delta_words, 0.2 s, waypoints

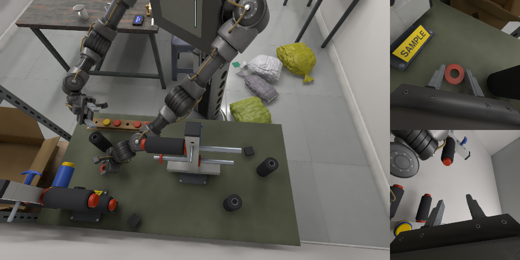R -377 591 351, 68 -39 -62, 28 -64 71, 52. L -434 865 238, -69 71 -14, -19 1 98, 46. Base. Camera 884, 0 89 45, 100 0 0

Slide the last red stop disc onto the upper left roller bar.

R right 0 L right 8 up 17 away 9 tipnear 1 cw 2 close 10 B500500500
